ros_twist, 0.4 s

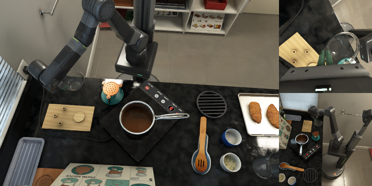R 486 -295 123, -19 6 -98, -92 33 20, 3. Base. Camera 868 199 1010, -45 -9 -89, -24 97 3

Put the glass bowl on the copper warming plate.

twist: {linear: {x: -0.025, y: 0.251, z: 0.083}, angular: {x: 0.02, y: 0.00, z: 0.00}}
gripper: {position: 0.000}
cmd_vel: {linear: {x: 0.000, y: 0.000}, angular: {z: 0.000}}
